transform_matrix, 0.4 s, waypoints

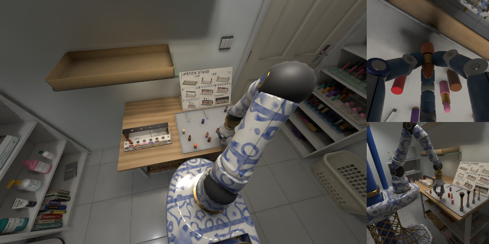R 339 -188 69, 1 -1 -100, 0 100 -1, 10, tips 0 -13 146, 12 7 146, -10 6 146. Base. Head -11 54. Camera 12 136 771, 58 -12 -80, -20 -98 0
matrix: -1.000 0.005 0.012 0.339 0.005 1.000 -0.009 -0.188 -0.012 -0.009 -1.000 0.069; gripper: 0.010; thumb: 0.000 -0.013 0.146; index: 0.012 0.007 0.146; middle: -0.010 0.006 0.146
base: 0.000 0.000 0.000
head: -0.199 0.934

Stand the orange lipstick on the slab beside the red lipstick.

matrix: -1.000 0.005 0.011 0.350 0.005 1.000 -0.008 -0.128 -0.011 -0.008 -1.000 0.119; gripper: 0.000; thumb: 0.000 -0.004 0.141; index: 0.000 0.000 0.139; middle: 0.002 -0.002 0.140
head: -0.197 0.934
